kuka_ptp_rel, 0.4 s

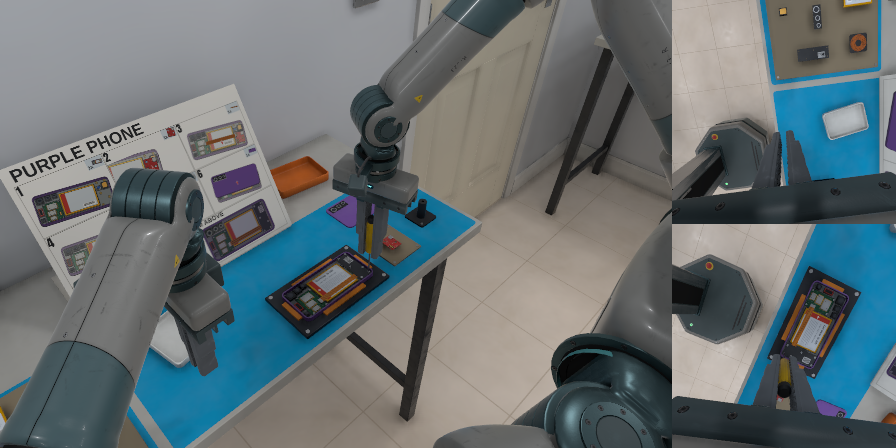R joints 141 -6 -138 107 -31 43 136, 496 41 931, 0 0 -100, 97 26 0, 14. L joints 104 69 -83 119 -76 104 -38, 475 391 976, 0 0 -100, 100 0 0, 9. Torso joints 583. Base. Camera 83 537 1545, 53 -53 -66, -70 -71 0

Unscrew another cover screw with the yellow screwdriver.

R: PTP_REL {A1 -7.40, A2 6.44, A3 9.65, A4 -0.32, A5 -14.65, A6 8.64, A7 -38.85}
R: GRIP(0.0)
L: PTP_REL {A1 0.01, A2 0.05, A3 0.01, A4 -0.03, A5 0.01, A6 0.01, A7 -0.08}
L: GRIP(9.5)
